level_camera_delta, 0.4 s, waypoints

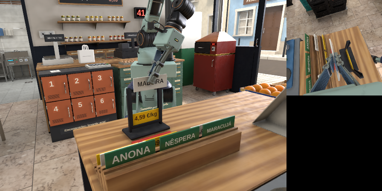R 23 145 693, -44 86 -25, -47 1 88, 3. Base. Camera 391, -1 29 96, 100 4 0

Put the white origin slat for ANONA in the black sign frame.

R460478602502500501497 B500500500
